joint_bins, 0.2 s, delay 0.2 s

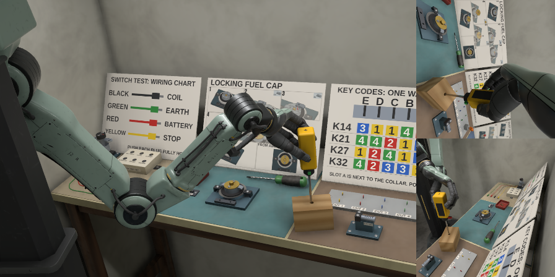R joints 75 22 107 31 -86 -85, 336 -584 234, 6 -64 -76, 99 10 0, 36, tips 19 29 148, 27 83 150, 5 84 150, -16 83 145. Torso joints 705. Camera -899 -640 949, 86 21 -46, 15 -98 -16

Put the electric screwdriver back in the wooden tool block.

128 122 121 129 139 121 45 128 128 128 128 128 128 128 128 128 128 128 128 128
